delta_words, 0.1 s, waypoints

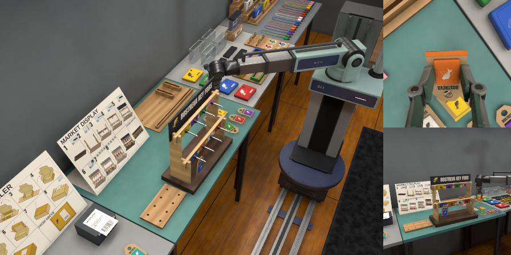R 105 1252 1614, -10 91 39, 90 -8 42, 35. Base. Camera 2148, 0 68 73, 100 0 0

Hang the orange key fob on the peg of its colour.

R right 28 up 23 near 36 tipaway 16 ccw 18 tipright 6 close 7 B500500500
